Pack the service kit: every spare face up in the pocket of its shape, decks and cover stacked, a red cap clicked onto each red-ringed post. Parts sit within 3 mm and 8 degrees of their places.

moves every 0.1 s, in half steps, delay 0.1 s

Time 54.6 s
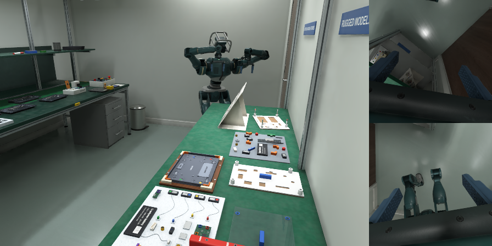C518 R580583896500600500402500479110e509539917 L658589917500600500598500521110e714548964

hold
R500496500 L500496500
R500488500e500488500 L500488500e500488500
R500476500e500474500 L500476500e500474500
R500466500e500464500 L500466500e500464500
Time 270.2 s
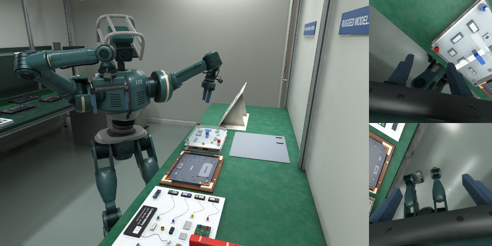C518 R424569496500600500411500455110e350526498 L533599662484599496523500403060e533530592

hold
hold
hold
hold
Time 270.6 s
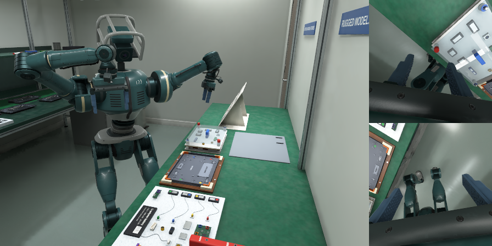C518 R424569496500600500411500455110e350526498 L533599662484599496523500403060e533530592

hold
hold
hold
hold
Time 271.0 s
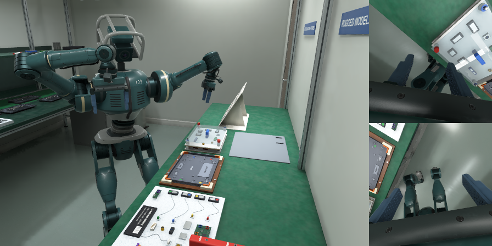C518 R424569496500600500411500455110e350526498 L533599662484599496523500403060e533530592

done
